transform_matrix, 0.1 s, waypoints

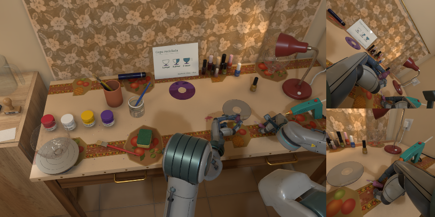R 551 -183 774, 37 37 -85, 71 -71 0, 10, tips 15 26 121, 15 67 123, 7 33 79, -8 30 70, -18 31 63. L 523 -50 863, 42 -91 -2, -91 -42 2, 11, tips 15 -33 121, 24 -58 122, 5 -60 123, -8 -29 64, -17 -31 56. Camera -84 227 1654, 65 -1 -76, -4 -100 -2
right matrix: 0.604 0.707 0.369 0.551 0.602 -0.707 0.371 -0.183 0.523 -0.002 -0.852 0.774; gripper: 0.010; thumb: 0.015 0.026 0.121; index: 0.015 0.067 0.123; middle: 0.007 0.033 0.079; ring: -0.008 0.030 0.070; little: -0.018 0.031 0.063
left matrix: 0.029 -0.906 0.422 0.523 -0.005 -0.422 -0.907 -0.050 1.000 0.024 -0.017 0.863; gripper: 0.011; thumb: 0.015 -0.033 0.121; index: 0.024 -0.058 0.122; middle: 0.005 -0.060 0.123; ring: -0.008 -0.029 0.064; little: -0.017 -0.031 0.056

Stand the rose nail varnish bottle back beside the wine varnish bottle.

right matrix: 0.601 0.706 0.374 0.551 0.597 -0.708 0.377 -0.183 0.531 -0.003 -0.847 0.776; gripper: 0.012; thumb: 0.015 0.024 0.122; index: 0.015 0.068 0.123; middle: 0.006 0.035 0.085; ring: -0.009 0.032 0.077; little: -0.017 0.031 0.069
left matrix: 0.025 -0.908 0.418 0.523 -0.007 -0.418 -0.908 -0.050 1.000 0.019 -0.017 0.864; gripper: 0.000; thumb: 0.017 -0.050 0.115; index: 0.022 -0.049 0.119; middle: 0.006 -0.053 0.119; ring: -0.008 -0.029 0.063; little: -0.016 -0.031 0.057
